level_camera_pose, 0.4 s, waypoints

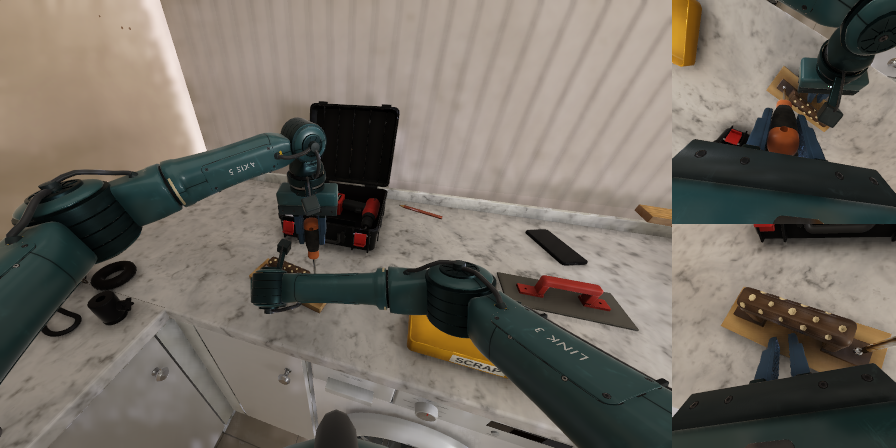R -136 493 424, -9 74 67, 99 2 12, 14. L -52 328 411, 1 100 1, -100 1 6, 32. Base. Head 0 35. Camera 527, 0 58 82, 100 0 0
R466623356491574567599502512014 L487582353501600501400501506032 B500500500 E500500

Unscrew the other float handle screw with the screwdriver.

R466625356491575566599502512014 L487584353502600500424501565000 E501500
